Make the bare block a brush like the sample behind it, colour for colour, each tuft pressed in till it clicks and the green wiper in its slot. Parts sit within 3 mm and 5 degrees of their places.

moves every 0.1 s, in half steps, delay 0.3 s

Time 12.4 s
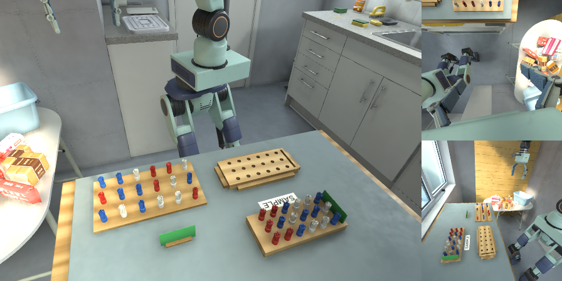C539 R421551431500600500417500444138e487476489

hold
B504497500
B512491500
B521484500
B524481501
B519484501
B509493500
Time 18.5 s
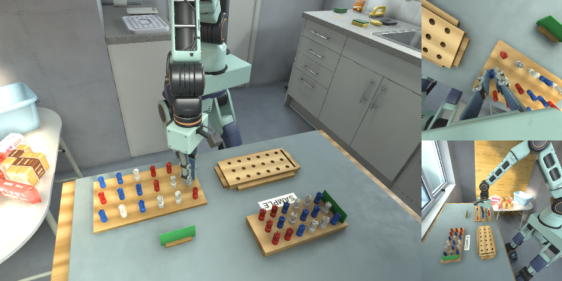C539 R490627371500600500457500410013e487496434

R536452517
R564470529
R585484540
R597496546
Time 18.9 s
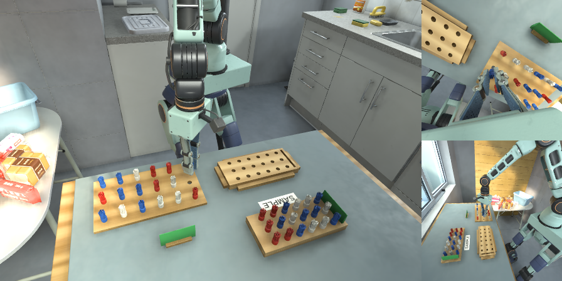C539 R496615373500600500457500410013e490490441

R594500545
R593500544
R594500545
R596500547
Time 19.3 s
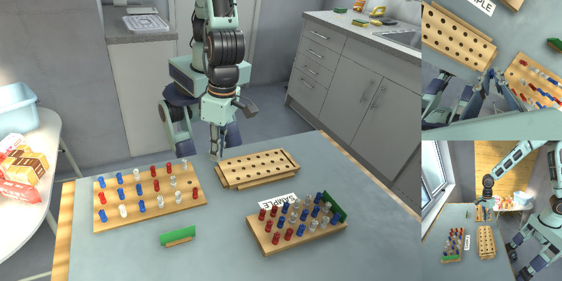C539 R514614382499600500457499410013e499486447

R597500546
R596500544
R590500543
R579500539
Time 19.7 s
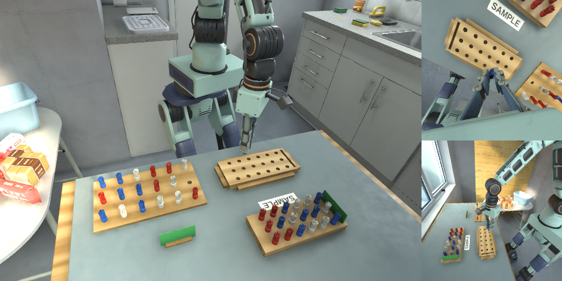C539 R535613392499600500457499410013e507484450

R566502532
R545512521
R526520510
R511524504
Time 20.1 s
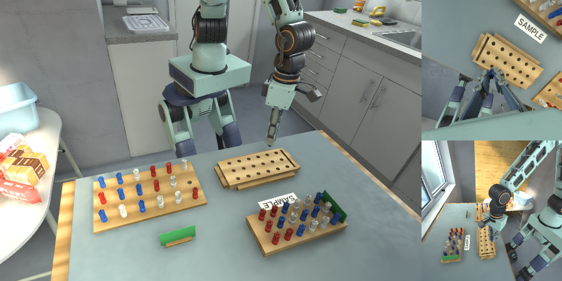C539 R553614400499600500457499410013e514484452

R503522500
R500514500
R500506500
hold
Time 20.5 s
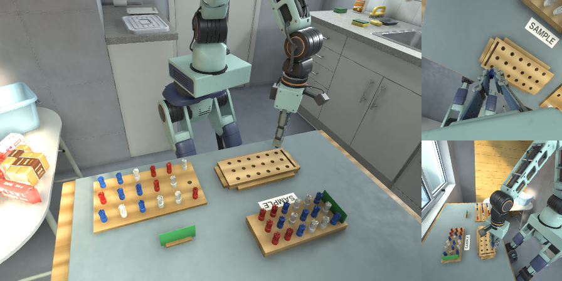C539 R556618401500600500457500410013e517486449

hold
hold
R500508497
R501516494
R501520494
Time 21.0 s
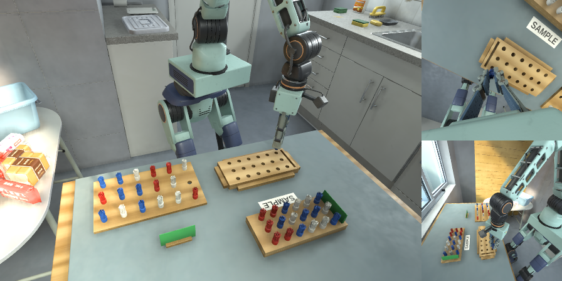C539 R556619401500600500457500410013e517486448

R502518499
R500514500
R500514500
R500510500
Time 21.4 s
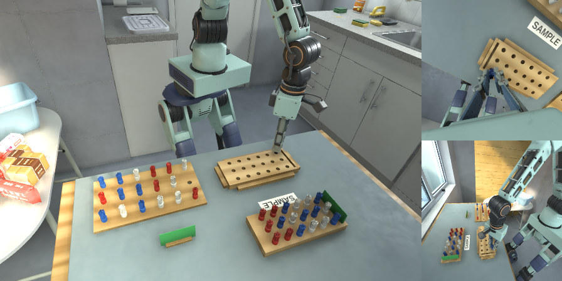C539 R556623401500600500457500410013e518488446

R500508500
hold
hold
R500516500
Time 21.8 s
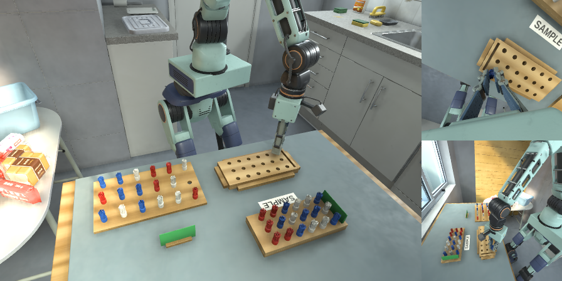C539 R556625401500600500457500410013e519488445

R500522500
R500524500
R500526500
R500516500
R500508500e492502493
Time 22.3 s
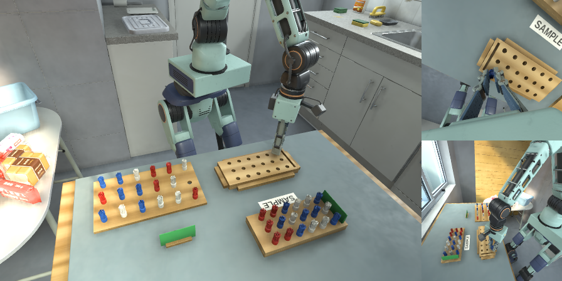C539 R556625401500600500457500410013e519489444

R500506500e492502493
Re498502497
hold
hold
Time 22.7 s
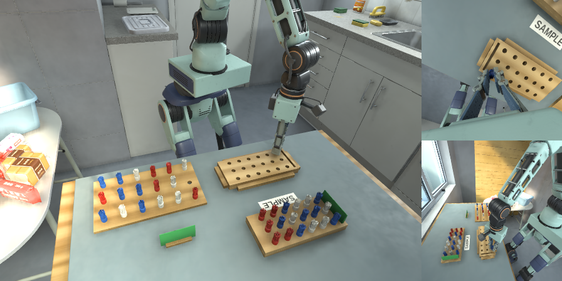C539 R556625401499600500457500410013e518489444

R500506500500500500517
hold
hold
R500498500
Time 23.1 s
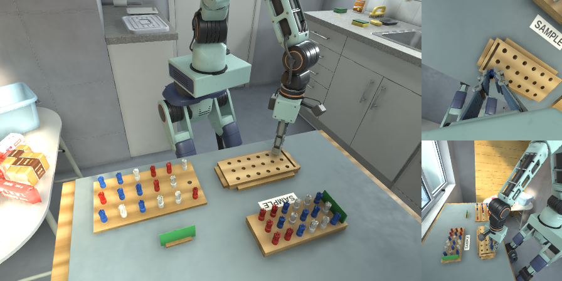C539 R556625401500600500457500410013e518489444

R500494500
R500470500
R496448498
R481448495
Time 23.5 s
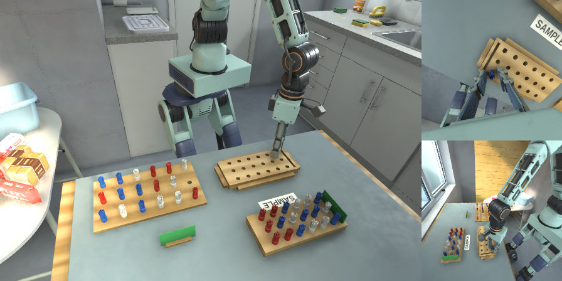C539 R556625401500600500457500410030e518489444

R459464489
R430480482
R407490476
R396498475
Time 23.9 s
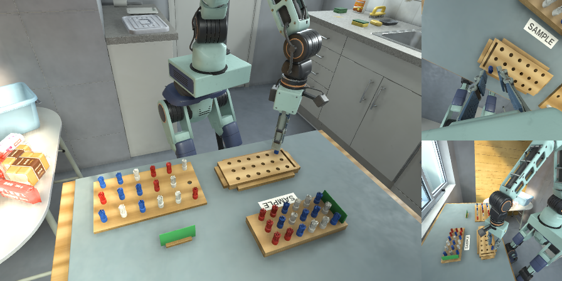C539 R553616400500600500457499410030e513484450

R396500475
R398500474500502500500
R396500475
R396500475
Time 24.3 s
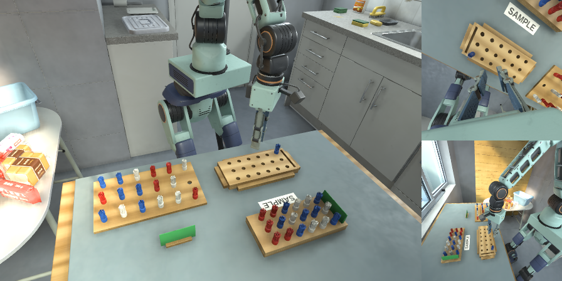C539 R533614395500600500457500410030e505483452

R398500474
R398500474
R399502475
R414510479
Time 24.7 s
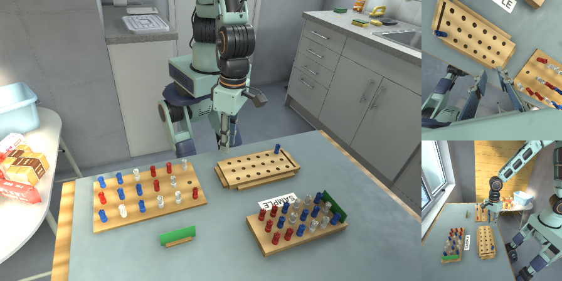C539 R508614389501600500456500410030e497483452

R434520484
R456522489
R476520496
R490512497
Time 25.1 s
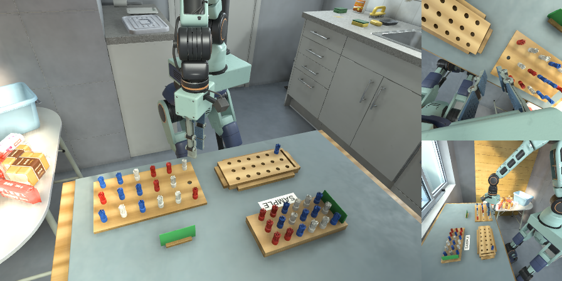C539 R489616385501600500456501410030e489486449

hold
hold
hold
R500520500
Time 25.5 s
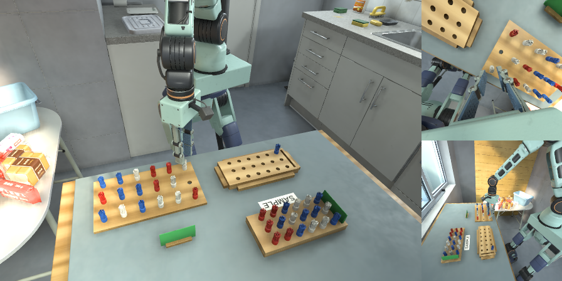C539 R486619384501600500456501410030e488487447

R500540500
R500540500
R500526500
R500514500
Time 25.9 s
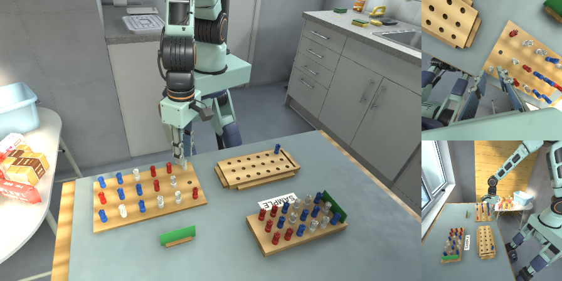C539 R486622384500600500456500410030e487489444

hold
R500502500
R500500500501500502470
hold
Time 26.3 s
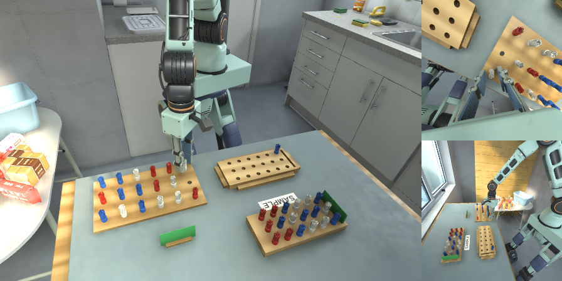C539 R486627384500600500456500410030e487490442

R500500500500500500500
R500500500
hold
hold
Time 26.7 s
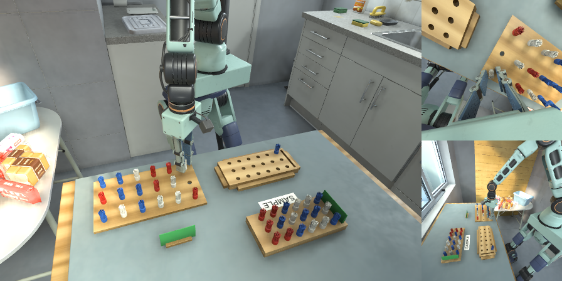C539 R486627384500600501456500410014e487491441

hold
hold
R500470500
R504444502
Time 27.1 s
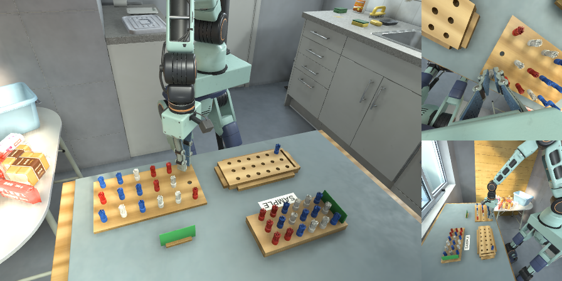C539 R486627384500600500456500410013e487491441

R518438504
R539452505
R571470510
R598484514
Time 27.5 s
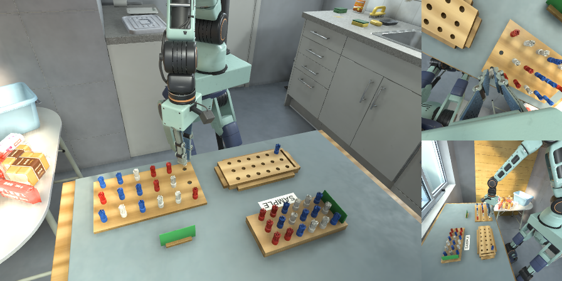C539 R488616384500600500456500410013e489486447

R608494514
R608500514
R608502514
R606500515e529502492
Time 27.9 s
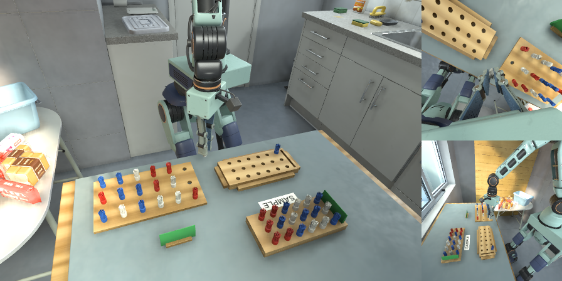C539 R506613386499600500456500410013e497484451

R606500515
R608500514
R610500513
R604500515
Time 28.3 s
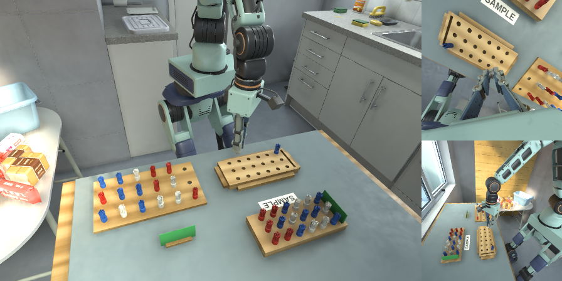C539 R533613390499600500456500410013e505484449

R588504512
R569508510
R546514507
R525520503
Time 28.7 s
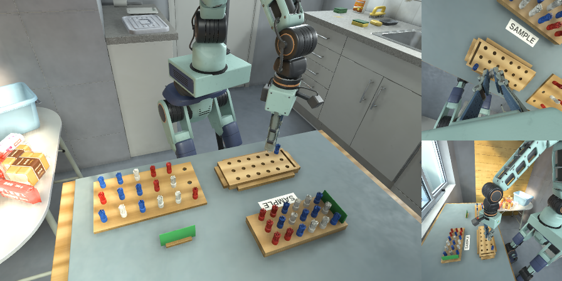C539 R552614392499600500456500410013e514486446

R510524500
R502528499
R498530501
R498530501
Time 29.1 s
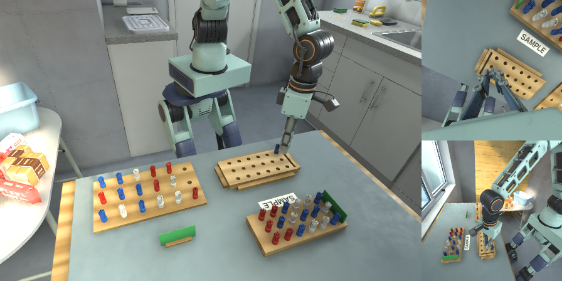C539 R559618393499600500456500410013e518489443

R500522500
R500516500
R500510500
hold
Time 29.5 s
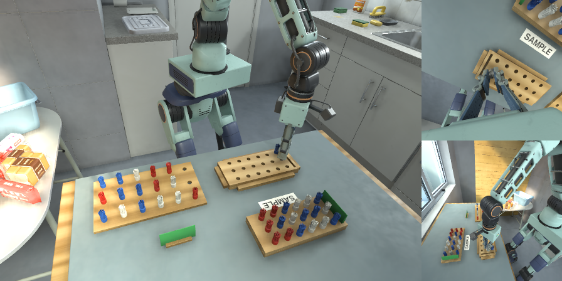C539 R559624393500600500456500410013e519491440

hold
R500516500
R500528500
R500532500
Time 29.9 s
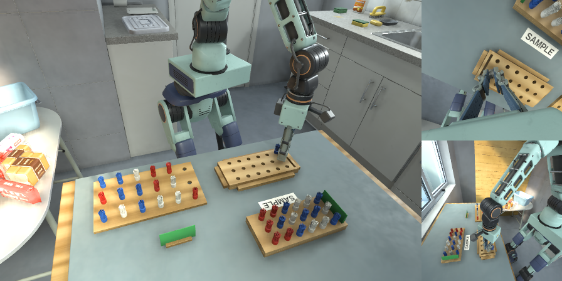C539 R559624393500600500456500410013e519491440

R500532500
R500520500
R500508500
R500504500
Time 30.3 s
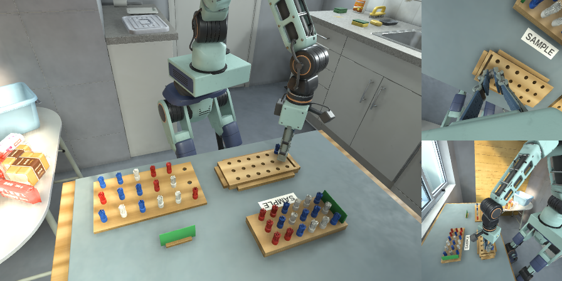C539 R559625393500600500456500410013e520492439

hold
hold
R500504500500500500517
hold
hold
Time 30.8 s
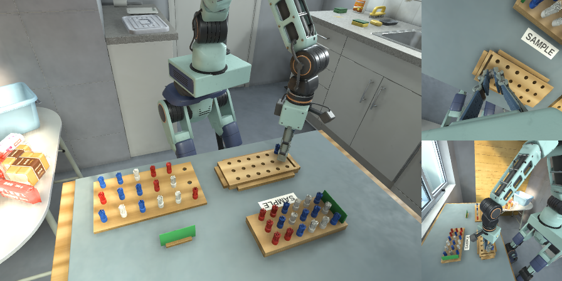C539 R559625393499600500456500410013e520492440

hold
hold
hold
R500486500
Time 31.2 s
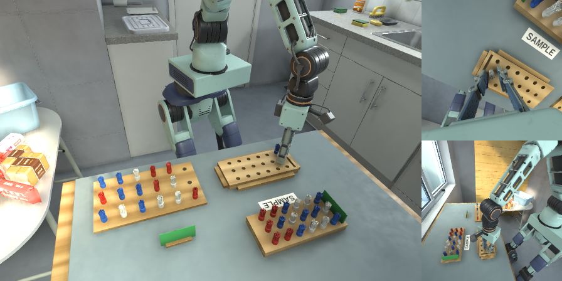C539 R559625393499600500456500410030e520492440

R500458500
R489446496
R472456487
R449474474
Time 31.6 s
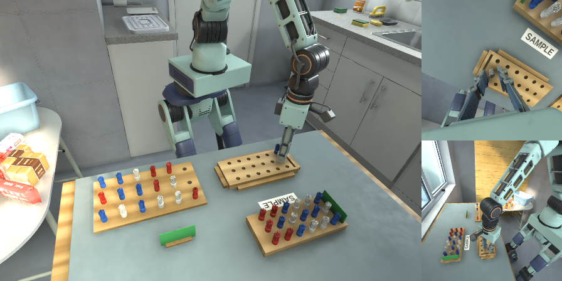C539 R559619393500600500456500410030e519490442

R425486463
R408494455
R403498452
R404502453
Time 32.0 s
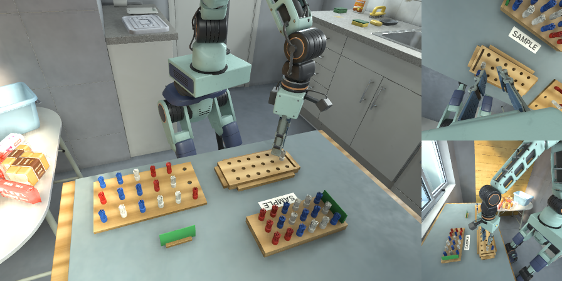C539 R548614388500600500456500410030e512487445

R407502453
R404500453
R404500453
R406500455e455516482
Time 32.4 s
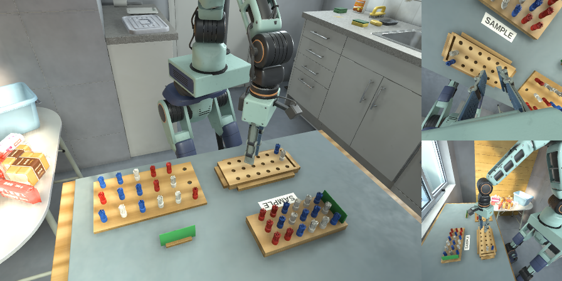C539 R525614377500600501456501410030e504488442

R404502453
R404500453
R408500455
R407500453
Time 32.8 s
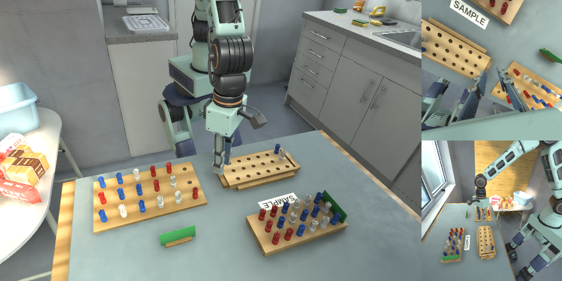C539 R504614367500600501456501410030e494492438

R406500452
R404500453
R406500455
R415506457
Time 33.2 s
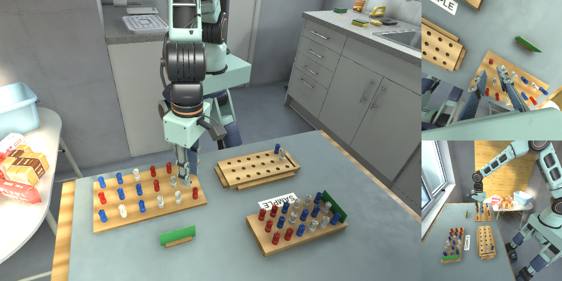C539 R486614358500600501456501410030e485498432

R429516465
R450522476
R470522485
R487516493
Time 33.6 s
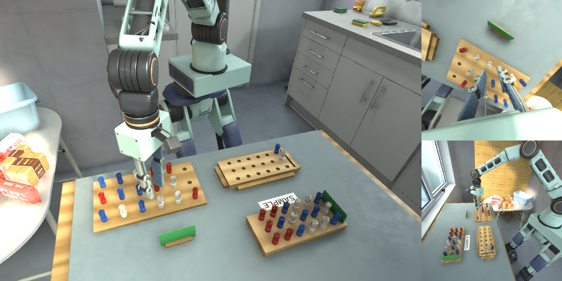C539 R466616348500600501456501410030e477507427

hold
hold
R500498500
hold
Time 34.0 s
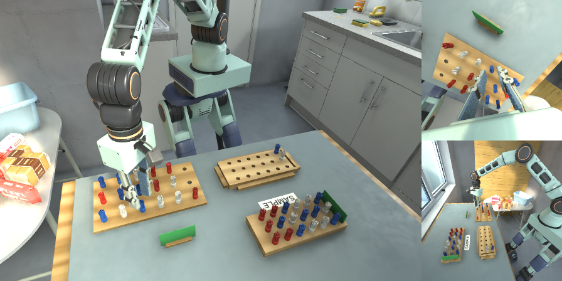C539 R463619347500600501456501410030e475510425

R499512498
R500532500
R502542499
R502534499
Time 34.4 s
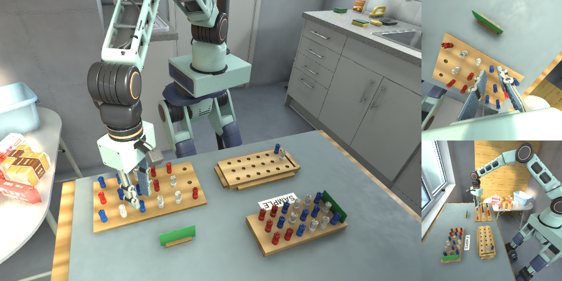C539 R463619347500600500456500410030e475510424

R500518500
R500508500
R500504500
hold
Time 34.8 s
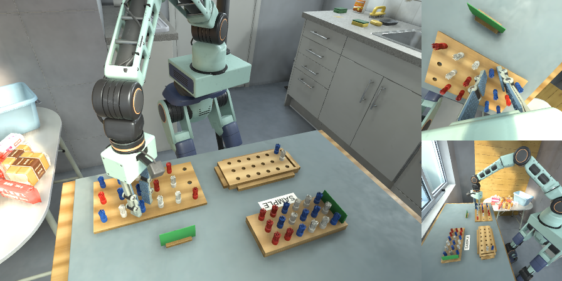C539 R463627347500600500456500410030e475513422

R500500500500500500470
hold
hold
hold
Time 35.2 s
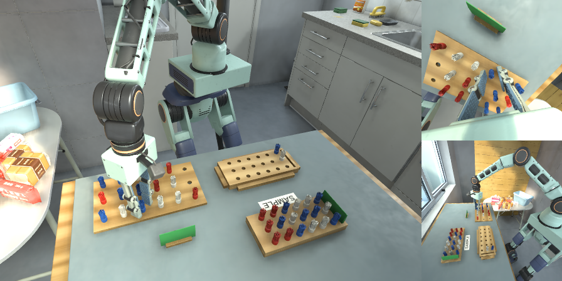C539 R463627347500600500456500410030e475514422

hold
hold
hold
hold
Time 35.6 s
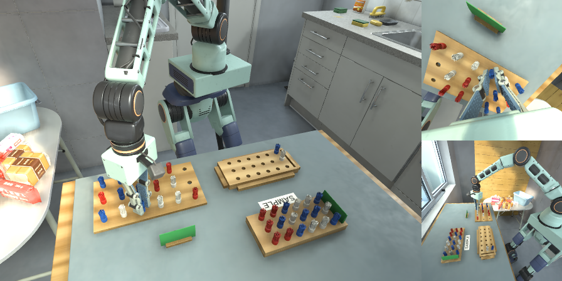C539 R463627347500600500456500410013e475514422

R500472500
R502444503
R516438508
R537452514
